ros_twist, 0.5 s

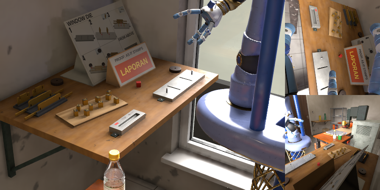R 332 12 293, 38 75 -54, 91 -41 7, 142, tips 0 -82 147, 71 41 147, -71 41 147. Base. Camera -633 1481 911, 56 -69 -45, -77 -64 2

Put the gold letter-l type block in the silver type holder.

twist: {linear: {x: 0.000, y: -0.001, z: 0.000}, angular: {x: 0.00, y: 0.00, z: 0.00}}
gripper: {position: 0.142}
thumb: {thumb_x: 0.000, thumb_y: 0.000, thumb_z: 0.000}
index: {index_x: 0.000, index_y: 0.000, index_z: 0.000}
middle: {middle_x: 0.000, middle_y: 0.000, middle_z: 0.000}
cmd_vel: {linear: {x: 0.028, y: 0.054}, angular: {z: 0.000}}
